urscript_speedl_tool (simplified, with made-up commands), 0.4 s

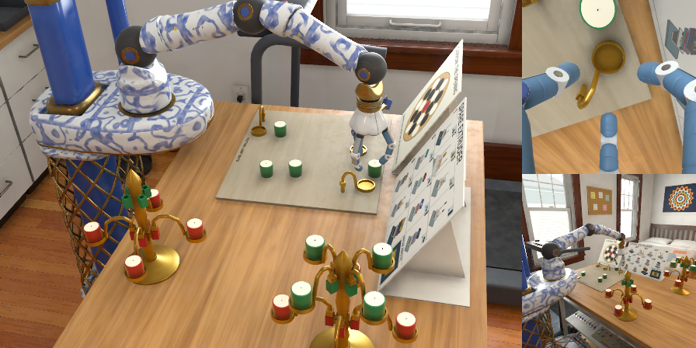R 208 949 1372, 0 100 0, 38 0 -93, 59, tips 0 -38 147, 32 19 147, -33 19 147. Base. Camera 1050, -4 58 81, 100 6 0

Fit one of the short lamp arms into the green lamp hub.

speedl(in_tool([0.000, 0.000, 0.114, -0.01, 0.01, 0.00]), a=5)
rq_move(158)
set_thumb([0.000, 0.003, 0.000])
set_index([-0.004, -0.002, 0.000])
set_middle([0.002, -0.002, 0.000])
set_base([0.000, 0.000, 0.000])
